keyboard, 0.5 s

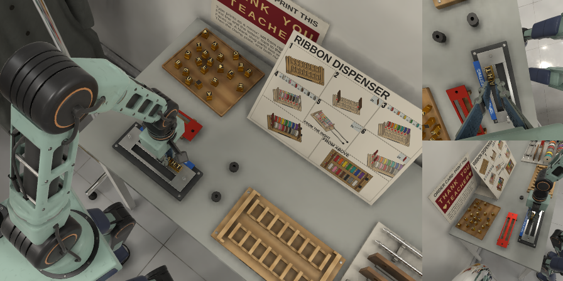R -86 1073 408, 0 100 1, -62 1 -78, 14. Camera 1129, 3 92 39, 100 -3 0

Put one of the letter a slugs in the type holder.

> d1 f6 x6
